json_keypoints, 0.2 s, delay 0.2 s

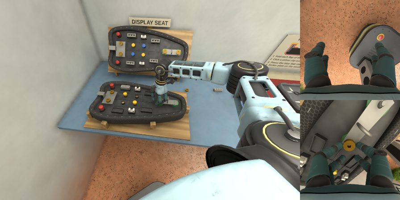R 501 -299 905, -1 8 -100, -100 -1 0, 29, tips 19 -23 131, 19 22 131, -19 19 131, -19 -19 131. L 64 318 485, 0 0 -100, 48 -88 0, 112, tips 19 66 131, 19 -66 131, -19 -66 131, -19 66 131. Base. Head -29 50. Camera 119 -38 1453, 56 -31 -77, -48 -88 0
{"right": {"points": [501.5, -308.4, 1024.3, 525.2, -298.3, 904.6, 476.5, -298.9, 904.8], "thumb": [18.8, -23.3, 131.2], "index": [18.6, 21.6, 131.4], "middle": [-18.6, 19.2, 131.4], "ring": [-18.6, -19.2, 131.3]}, "left": {"points": [63.8, 318.1, 605.0, 95.1, 260.2, 485.0, 32.2, 375.9, 485.1], "thumb": [18.6, 66.1, 131.0], "index": [18.6, -66.1, 131.1], "middle": [-18.6, -66.1, 131.1], "ring": [-18.6, 66.1, 131.0]}, "base": [0.0, 0.0, 0.000], "head": [-0.501, 0.872]}

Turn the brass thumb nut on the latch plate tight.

{"right": {"points": [503.9, -309.8, 1023.7, 519.3, -303.9, 904.1, 494.2, -295.7, 904.2], "thumb": [18.7, -9.1, 126.8], "index": [18.6, 0.3, 123.4], "middle": [-18.6, -2.0, 123.3], "ring": [-18.6, 1.5, 123.2]}, "left": {"points": [63.6, 318.2, 604.9, 95.0, 260.4, 484.9, 32.1, 376.1, 485.0]}, "base": [0.2, 0.0, 0.000]}
